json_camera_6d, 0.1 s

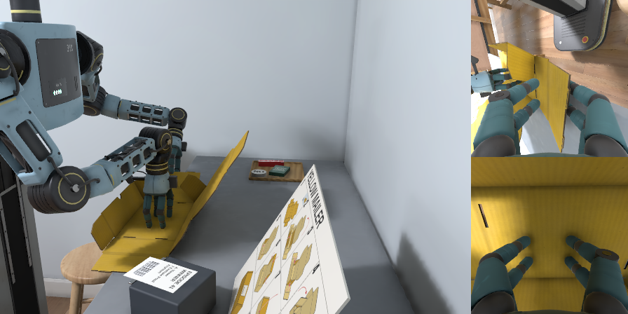R -209 167 1135, 0 96 29, 10 -28 95, 51, tips 18 -35 130, 19 32 131, -19 32 131, -19 -35 130. L -227 55 1377, -8 86 -50, 6 51 86, 30, tips 19 23 131, 19 -23 131, -19 -23 131, -19 23 131. Base. Camera 501, 0 -96 -28
{"right": {"position": [-0.209, 0.167, 1.135], "rotation": [-0.995, -0.032, 0.095, 0.100, -0.285, 0.953], "gripper": 0.051, "thumb": [0.018, -0.035, 0.130], "index": [0.019, 0.032, 0.131], "middle": [-0.019, 0.032, 0.131], "ring": [-0.019, -0.035, 0.130]}, "left": {"position": [-0.227, 0.055, 1.377], "rotation": [-0.995, -0.035, 0.095, 0.064, 0.506, 0.860], "gripper": 0.030, "thumb": [0.019, 0.023, 0.131], "index": [0.019, -0.023, 0.131], "middle": [-0.019, -0.023, 0.131], "ring": [-0.019, 0.023, 0.131]}, "base": [0.000, 0.000, 0.000]}

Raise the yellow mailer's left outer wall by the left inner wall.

{"right": {"position": [-0.209, 0.174, 1.136], "rotation": [-0.995, -0.033, 0.091, 0.096, -0.278, 0.956], "gripper": 0.058, "thumb": [0.018, -0.037, 0.131], "index": [0.019, 0.037, 0.131], "middle": [-0.019, 0.037, 0.131], "ring": [-0.019, -0.037, 0.131]}, "left": {"position": [-0.201, 0.025, 1.347], "rotation": [-0.995, -0.034, 0.095, 0.064, 0.510, 0.858], "gripper": 0.030, "thumb": [0.019, 0.023, 0.131], "index": [0.019, -0.023, 0.131], "middle": [-0.019, -0.023, 0.131], "ring": [-0.019, 0.023, 0.131]}, "base": [0.000, 0.000, 0.000]}
